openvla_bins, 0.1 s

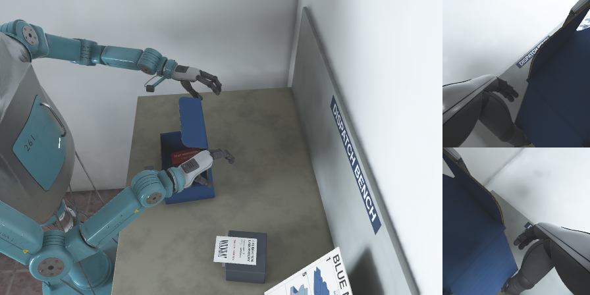R -8 61 1053, 57 25 78, 63 -74 -23, 73, tips 6 1 123, 21 88 126, 4 89 125. L -44 -176 1256, 63 63 46, -71 23 67, 72, tips 7 -2 123, 21 -89 125, 5 -89 125. Base. Camera 1046, -3 -65 -76

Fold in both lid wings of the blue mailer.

123 123 131 127 118 136 180 129 129 128 128 128 128 128 128 128 125 132 123 126 119 136 182 129 128 128 128 128 128 128 128 128 128 128 128
